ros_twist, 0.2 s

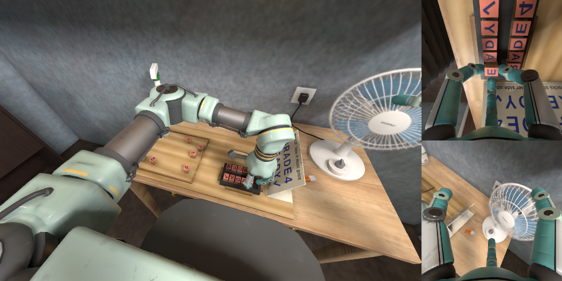R 448 -315 388, 84 36 -41, 33 -93 -15, 142, tips 0 -82 147, 71 41 147, -71 41 147. L 398 -49 59, 0 0 -100, 87 50 0, 23, tips 0 20 147, 19 -11 147, -14 -8 145. Base. Head 16 47. Camera 102 20 547, 66 19 -73, 28 -96 0

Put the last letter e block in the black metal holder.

right_twist: {linear: {x: 0.000, y: 0.000, z: 0.000}, angular: {x: 0.00, y: 0.00, z: 0.00}}
right_gripper: {position: 0.142}
right_thumb: {thumb_x: 0.000, thumb_y: 0.000, thumb_z: 0.000}
right_index: {index_x: 0.000, index_y: 0.000, index_z: 0.000}
right_middle: {middle_x: 0.000, middle_y: 0.000, middle_z: 0.000}
left_twist: {linear: {x: -0.007, y: 0.003, z: -0.003}, angular: {x: 0.00, y: 0.01, z: 0.04}}
left_gripper: {position: 0.007}
left_thumb: {thumb_x: 0.000, thumb_y: 0.000, thumb_z: 0.000}
left_index: {index_x: 0.000, index_y: 0.000, index_z: 0.000}
left_middle: {middle_x: 0.000, middle_y: 0.000, middle_z: 0.000}
cmd_vel: {linear: {x: 0.000, y: 0.000}, angular: {z: 0.00}}
head: {pan: 0.00, tilt: 0.00}
